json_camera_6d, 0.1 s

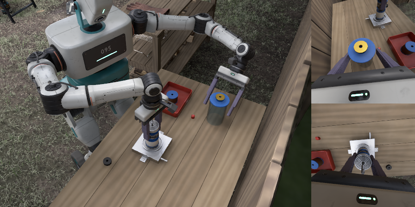R -14 111 1133, 0 67 74, -67 55 -50, 53. L 264 16 1243, -42 90 15, -80 -44 40, 102. Base. Camera 1819, 0 -67 -74
{"right": {"position": [-0.014, 0.111, 1.133], "rotation": [0.745, 0.500, -0.443, -0.668, 0.553, -0.499], "gripper": 0.053}, "left": {"position": [0.264, 0.016, 1.243], "rotation": [-0.420, -0.049, -0.906, -0.804, -0.442, 0.397], "gripper": 0.102}, "base": [0.000, 0.000, 0.000]}

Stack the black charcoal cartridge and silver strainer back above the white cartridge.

{"right": {"position": [-0.014, 0.110, 1.133], "rotation": [0.746, 0.498, -0.441, -0.666, 0.554, -0.500], "gripper": 0.076}, "left": {"position": [0.264, 0.016, 1.243], "rotation": [-0.420, -0.050, -0.906, -0.804, -0.442, 0.397], "gripper": 0.070}, "base": [0.000, 0.000, 0.000]}
